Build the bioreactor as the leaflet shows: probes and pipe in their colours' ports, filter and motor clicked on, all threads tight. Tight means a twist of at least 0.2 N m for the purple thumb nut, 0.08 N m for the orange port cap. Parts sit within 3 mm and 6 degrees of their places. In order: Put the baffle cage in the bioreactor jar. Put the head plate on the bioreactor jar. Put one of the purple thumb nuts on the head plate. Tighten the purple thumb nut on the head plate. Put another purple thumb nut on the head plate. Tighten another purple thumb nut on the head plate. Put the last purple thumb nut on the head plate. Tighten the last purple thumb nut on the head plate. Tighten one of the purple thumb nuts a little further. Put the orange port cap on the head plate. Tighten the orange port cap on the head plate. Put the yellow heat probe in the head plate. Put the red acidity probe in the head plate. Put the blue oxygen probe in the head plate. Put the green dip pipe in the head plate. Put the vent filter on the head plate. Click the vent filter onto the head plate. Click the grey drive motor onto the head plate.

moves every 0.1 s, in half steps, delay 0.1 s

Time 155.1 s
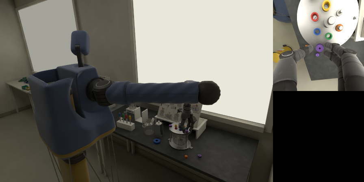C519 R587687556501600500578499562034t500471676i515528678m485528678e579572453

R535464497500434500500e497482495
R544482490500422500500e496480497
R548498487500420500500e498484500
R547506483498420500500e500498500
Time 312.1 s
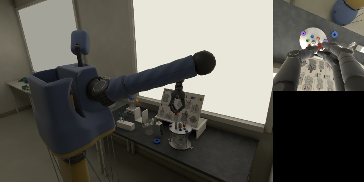C519 R571654572495600501408495539002t500489676i515519678m485506677e576540467

R496508499
R496508499
R496508501
R496508501
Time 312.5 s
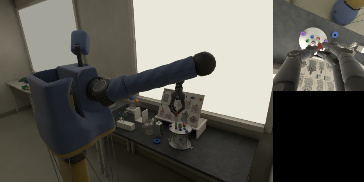C519 R572656572495600501408495539002t500489676i515519678m485506677e577541467

R496508499
R496506499e500502500
hold
hold
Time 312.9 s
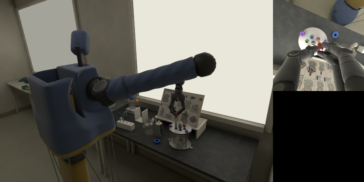C519 R571659572494600501408495539002t500489676i515519678m485506677e577541468

hold
R498514500
R498536500
R498550500
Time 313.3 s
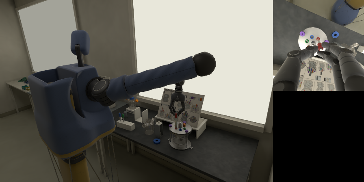C519 R571660572495600501408495539002t500489676i515519678m485506677e577542468

R498554502
R496556499t500510495i500484493m500501500e508524511
R496556499t500511495i500483493m500500499
R496548499t500513494i500482492m500499499
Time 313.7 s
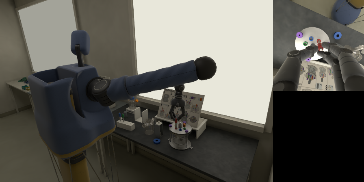C519 R572673572494600500408494539001t500489676i515519678m485506677e580547471

R496540499e510542503
R496530499i500481492e509544495
R496520499t500508496i500485494m500502501e505536491
R496510499e503522496
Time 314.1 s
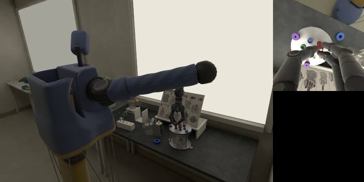C519 R571683572494600501408495539001t500489676i515519678m485506676e582555472

R498504500
R496502499t500509496m500501501
hold
Rt500511496i500484494
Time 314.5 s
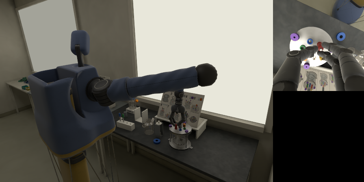C519 R571684572495600501408495539001t500489676i515519678m485506677e582556472

Rt500512495i500482493m500499500
R498496500
Rt500512494
hold
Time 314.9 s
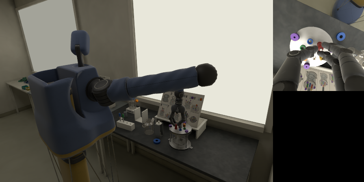C519 R572684572494600501408495539001t500489676i515519678m485506677e582556472

hold
hold
R496498499t500508497i500488496
Rt500502499i500497499
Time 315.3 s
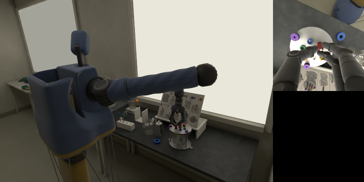C519 R572684572494600501408495539001t500489675i515519678m485506677e582556472

Rt500499500i500501500m500501500
Rt500498500i500502500m500503500
Rt500497500i500503500m500505500
Rt500495500i500504500m500508501
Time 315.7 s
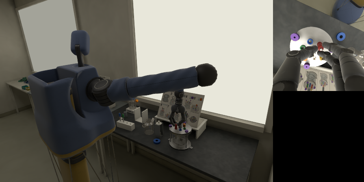C519 R572684572494600501408495539006t500486676i515522678m485507677e582556472

Rt500494500i500504499m500514501
Ri500502500
Rt500497501i500499500m500506501
Ri500497500
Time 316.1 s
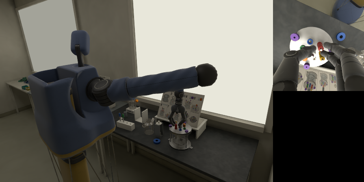C519 R572684572494600501408495539019t500481676i515525678m485519678e582556472

R496492501i500495500
R496474501i500495500
R491456505
R475442516500496500500
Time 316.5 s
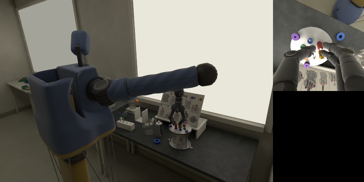C519 R571681572494600501408494540017t500480677i515520678m485519678e582556471

R452440533498490500500e499464532
R429456552498486500500e505468561
R413472566498486498500e508474580
R409486569500486498500e507482588
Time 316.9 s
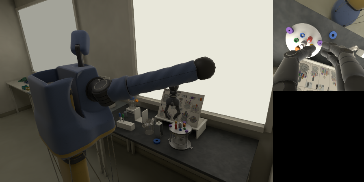C519 R557670582496600500405496531017t500480677i515519678m485519678e582547484

R409490567500484500500e505486588
R405492567500484500500e501486597
R405496567500484500500e497486603
R405496568502484500500e492490604
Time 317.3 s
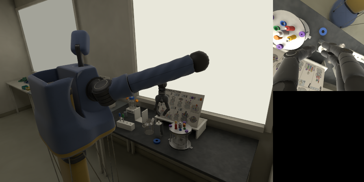C519 R538669597497600499402497520017t500480677i515519678m485519678e582543506

R405498568502486500500e491498602
R407498569502486500500e484498607
R407500569500484500500e482498606
R407502567500484500500e475500610
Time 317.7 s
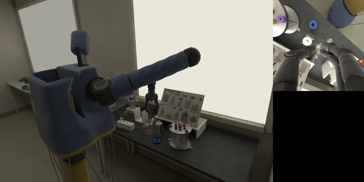C519 R520669609497600499401497510017t500480677i515519678m485519678e579541525

R407504567502484500500e470502607
R407504567502484498500
R407504567502486498500
R405506567502486500500e456508603
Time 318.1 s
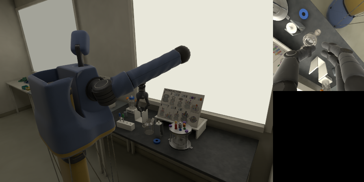C519 R501670624499600499400499498017t500480677i515519678m485519678e571540551

R405506567502484500500
R409506565500484500500
R407510567500484500500e441514598
R407510567502484498500e437512594
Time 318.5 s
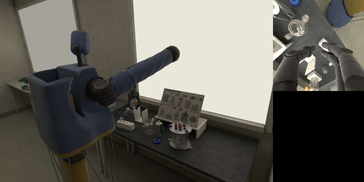C519 R481672638499600499401499487017t500480677i515519678m485519678e559541574

R409512565502486498500e436514587
R407514567502486500500e433518585
R409516565502484500500e431518579
R416518560502486498500e432520573
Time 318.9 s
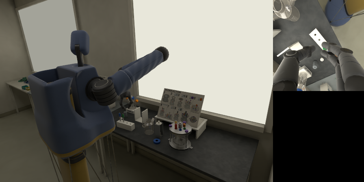C519 R461676652500600499403499476017t500480677i515519678m485519678e544544595

R425520551502488498500e440522562
R437522541502490500500e452522547
R451522533502490500500
R468522522
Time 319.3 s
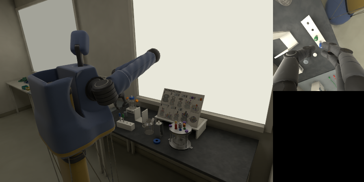C519 R446681663500600499405500467017t500480677i515519678m485519678e529548609

R482520511502496500500
R491510505
hold
hold
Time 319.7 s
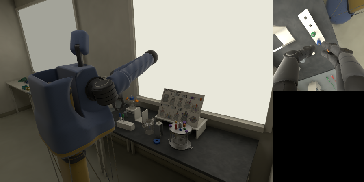C519 R443684666500600500406500465017t500480677i515519678m485519678e525551613

R498498498
hold
hold
R500500498
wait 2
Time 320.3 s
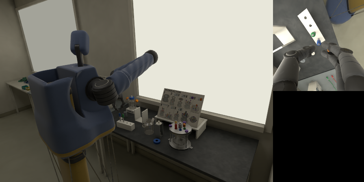C519 R443684665500600500406500465017t500480677i515519678m485519678e525551613

hold
R498518498t500496500i500504500m500503500
R498538500
R498546500i500503500
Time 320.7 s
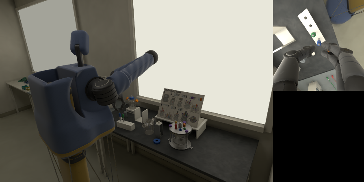C519 R443686665500600500406500465018t500479677i515519678m485520678e525552613

R498544502
R498536500
R498522500e495512505
R498510498e495504503
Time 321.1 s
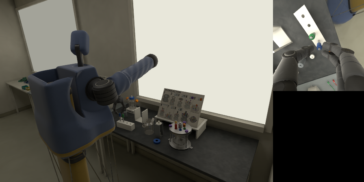C519 R444696665500600500406500465024t500476677i515522678m485522678e524560616

Re500502500
hold
hold
Rt500505500i500496500m500495500
Rt500506500i500495500m500494500
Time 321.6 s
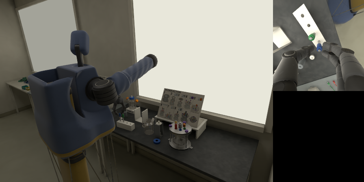C519 R443697665500600500406500465024t500476677i515522678m485522678e524559616

Ri500495500m500494500
Rt500506500i500495500m500494500
Rt500506500i500495500m500494500
Rt500506500i500495500m500494500
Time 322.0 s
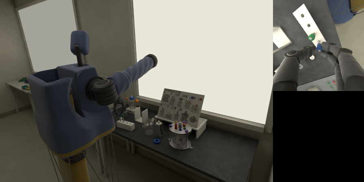C519 R443697665500600500406500465012t500482677i515517678m485516679e524559616

Rt500503499i500498499m500497499
Rt500508496i500494497m500494497
Rt500513493i500490495m500490495
Rt500514493i500488495m500489495
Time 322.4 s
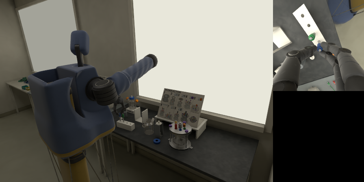C519 R444697665500600500406500465007t500485677i515516678m485513679e524559616

R496494499t500514494
R496476499i500488495
R498454500
R500430500
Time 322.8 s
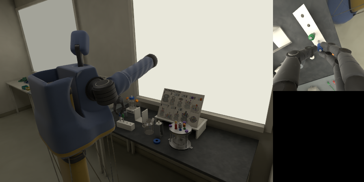C519 R443695665500600500406500465004t500487676i515515678m485511677e524558615

R500408500
R502394498500498500500
R510390500500496500500e511426467
R524392502e514424460
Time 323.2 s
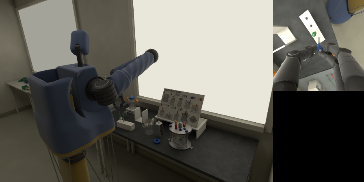C519 R444677665500600501407500464004t500487676i515515678m485511677e526547611

R536396501498496500500e521430455
R550400502e528438448
R561408501500496500500e533444442
R571416501500496502500e536452439
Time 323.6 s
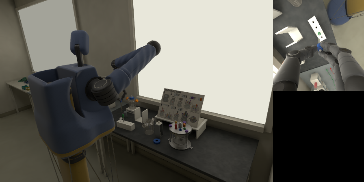C519 R453653666500600501408500462004t500487676i515515678m485511677e532528598

R581424500e536456439
R589432499498498500500
R591442498498496500500
R596450496500496500500e532468438
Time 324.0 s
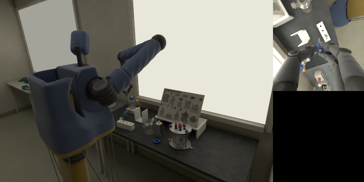C519 R472637666499600500409499459004t500487676i515515678m485511677e541519584

R596456492500496500500e514446435
R599460489e512448437
R600464483500496498500e521468440
R603470477i500487495m500492497e531486440
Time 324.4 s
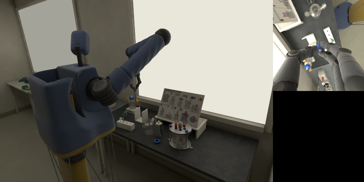C519 R491629664498600500410499457004t500487676i515515678m485511677e544511573

R603476473498496500500e531494442
R602482467e531496440
R599484460500496498500e532498438
R596488452500496498500e534500434
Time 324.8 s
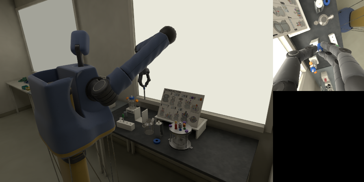C519 R514624659498600500411498454004t500487676i515515678m485511677e551508559

R591492445e532502434
R586498438500498500500e531504430
R583502432500496500500
R578504427498496498500
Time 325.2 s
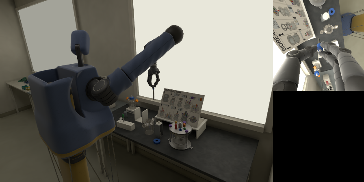C519 R535623647498600500412498452004t500487676i515515678m485511677e558508543

R575506420498496498500
R565510417498496500500e526510419
R560512410e523512414
R555514407500496500500e521514412
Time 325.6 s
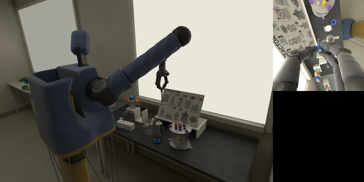C519 R552625630498600500414498450004t500487676i515515678m485511677e565510525

R549518404
R545518404498496500500
R541520401
R537524402498496500500e512524411
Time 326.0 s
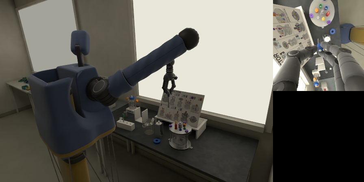C519 R564629610497600500415498447004t500487676i515515678m485511677e569513504

R531526402e508526410
R527528399498496500500e512544405
R525530401
R522534410498496500500
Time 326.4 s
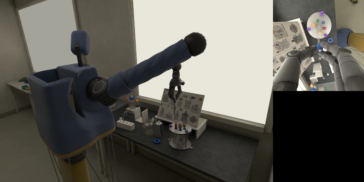C519 R572635588497600500416498445004t500487676i515515678m485511677e572520483

R518534422
R512532437498498500500
R507530453
R505528468
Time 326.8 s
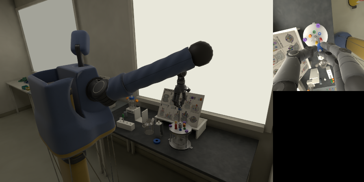C519 R577643571497600499418497443004t500487676i515515678m485511677e573529467

R501524482498498500500m500493498e502514486
R499512494
hold
hold
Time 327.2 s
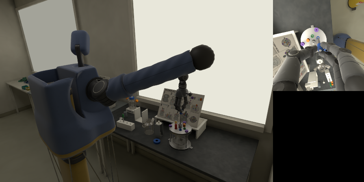C519 R579649566497600498418497442004t500487676i515515678m485511678e573532464

hold
R496496499
hold
R496494501
hold
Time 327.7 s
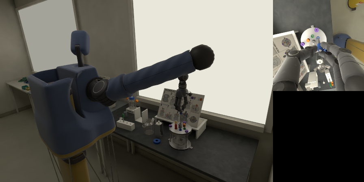C519 R578649566497600498418497443004t500487676i515515678m485511678e573532464

hold
hold
R495504503
R493512503
R495518503
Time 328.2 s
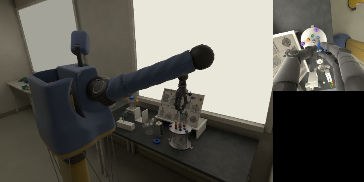C519 R578649567497600498418497442004t500487676i515515678m485511678e573532464

R496520501
R496520501
R496516499
R496514499
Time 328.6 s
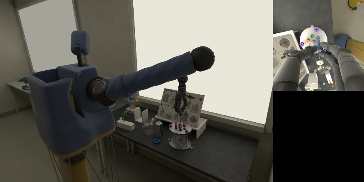C519 R578654567497600498418496442004t500487676i515515678m485511678e574534466

R496516499
R498518502
R498520502e506510503
R496528501
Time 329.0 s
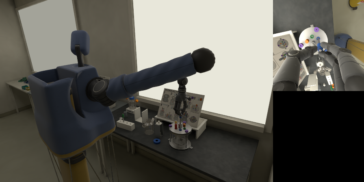C519 R578658567497600498418497443004t500487676i515515678m485511678e575536466

R496538499e512538500
R496550499e517558496
R498554498
R498556498
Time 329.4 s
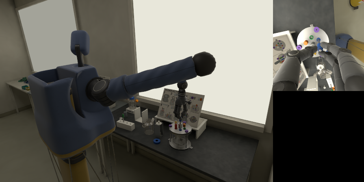C519 R578669567497600498418496442004t500487676i515515678m485511678e578545468

R496556499
R494550501e512542504
R496540501e511550494
R496528499
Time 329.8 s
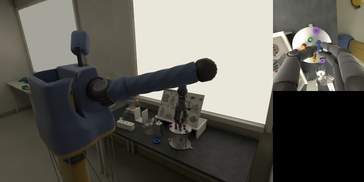C519 R578679567497600498418496442004t500487676i515515678m485511678e580550470

R498520498
R496510501
R496506501
hold
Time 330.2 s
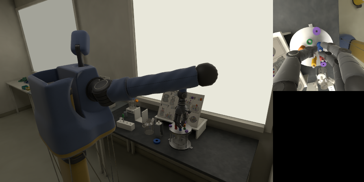C519 R578684567497600498418497443003t500487676i515515678m485510678e581555469

R496506499
hold
hold
R498498500
hold
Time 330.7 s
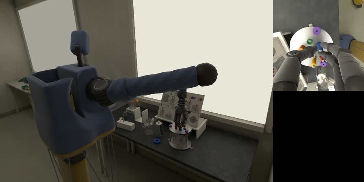C519 R578684567497600498418497443003t500487676i515515677m485510678e581555470

Ri500486495
hold
R496496499
hold
hold
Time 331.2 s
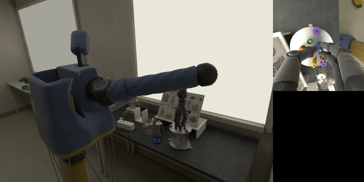C519 R578684567497600498418497443003t500487676i515515678m485510678e581555469

hold
hold
Rt500506497i500493497m500497498
Rt500500499i500499500m500499500
Rt500498500i500501500m500502500
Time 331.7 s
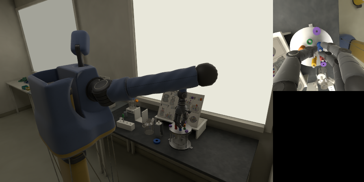C519 R578684567497600498418497443004t500486676i515515678m485510678e581555469

Rt500498500i500503500m500503500
Rt500497500i500504500m500505500
Rt500497500i500503500m500505500
Rt500497500i500503500m500504500
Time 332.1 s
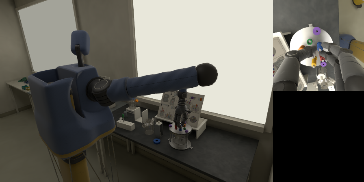C519 R578684567497600498418497443011t500483676i515519678m485514678e581555469

Ri500501500m500502500
R496488499i500498500m500503500
R496474501t500499500i500498500m500503500
R485456508500498500500
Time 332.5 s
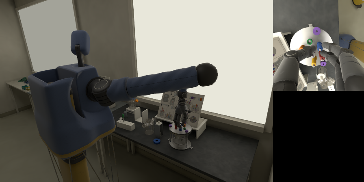C519 R578683567497600499418497443015t500481676i515520678m485517678e581555469

R468442522500496500500
R448444539500494500500e500468528
R425460555500492500500e503468557
R413476566500490500500
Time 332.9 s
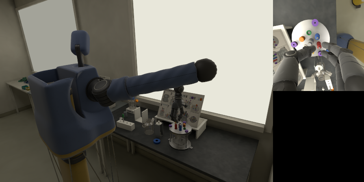C519 R570672573497600499420497440016t500480676i515519678m485519678e580550471

R411486567500488500500
R407490569500488500500e507484590
R407492567500490500500e504484594
R407494567500490500500e502490593
